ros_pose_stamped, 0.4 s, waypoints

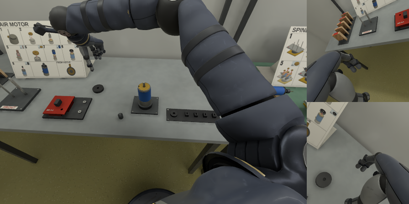R 691 -85 191, -1 0 -100, 85 -53 -1, 73, tips 15 3 124, 23 91 125, 6 91 125, -10 41 66, -22 40 59. L 435 432 222, 0 -1 -100, -100 0 0, 56, tips 15 -11 124, 24 -82 126, 7 -82 125, -10 -41 66, -21 -39 59. Base. Head -31 50. Camera 116 -39 529, 55 -33 -76, -52 -86 0
right_pose: {position: {x: 0.6908, y: -0.0855, z: 0.1909}, orientation: {x: -0.875, y: -0.485, z: 0.006, w: 0.003}}
right_gripper: {position: 0.0731}
right_thumb: {thumb_x: 0.0149, thumb_y: 0.0028, thumb_z: 0.1243}
right_index: {index_x: 0.0234, index_y: 0.0908, index_z: 0.1251}
right_middle: {middle_x: 0.0062, middle_y: 0.0909, middle_z: 0.1252}
right_ring: {ring_x: -0.0101, ring_y: 0.0407, ring_z: 0.0660}
right_little: {little_x: -0.0218, little_y: 0.0396, little_z: 0.0589}
left_pose: {position: {x: 0.4347, y: 0.4318, z: 0.2217}, orientation: {x: 0.709, y: -0.706, z: 0.003, w: 0.003}}
left_gripper: {position: 0.0557}
left_thumb: {thumb_x: 0.0152, thumb_y: -0.0112, thumb_z: 0.1244}
left_index: {index_x: 0.0238, index_y: -0.0819, index_z: 0.1256}
left_middle: {middle_x: 0.0065, middle_y: -0.0818, middle_z: 0.1254}
left_ring: {ring_x: -0.0102, ring_y: -0.0406, ring_z: 0.0663}
left_little: {little_x: -0.0211, little_y: -0.0388, little_z: 0.0595}
base: {forward: 0.0000, left: 0.0000, turn_left: 0.000}
head: {pan: -0.545, tilt: 0.870}

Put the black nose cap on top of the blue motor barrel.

right_pose: {position: {x: 0.7313, y: -0.0573, z: 0.1059}, orientation: {x: -0.780, y: -0.625, z: -0.001, w: 0.005}}
right_gripper: {position: 0.0735}
right_thumb: {thumb_x: 0.0151, thumb_y: 0.0029, thumb_z: 0.1244}
right_index: {index_x: 0.0234, index_y: 0.0916, index_z: 0.1251}
right_middle: {middle_x: 0.0063, middle_y: 0.0915, middle_z: 0.1251}
right_ring: {ring_x: -0.0102, ring_y: 0.0407, ring_z: 0.0654}
right_little: {little_x: -0.0208, little_y: 0.0386, little_z: 0.0599}
left_pose: {position: {x: 0.4350, y: 0.4310, z: 0.2218}, orientation: {x: 0.707, y: -0.707, z: 0.002, w: 0.002}}
left_thumb: {thumb_x: 0.0152, thumb_y: -0.0113, thumb_z: 0.1244}
left_index: {index_x: 0.0238, index_y: -0.0820, index_z: 0.1256}
left_middle: {middle_x: 0.0066, middle_y: -0.0820, middle_z: 0.1254}
left_ring: {ring_x: -0.0103, ring_y: -0.0405, ring_z: 0.0649}
left_little: {little_x: -0.0211, little_y: -0.0389, little_z: 0.0590}
base: {forward: -0.0003, left: 0.0000, turn_left: 0.000}
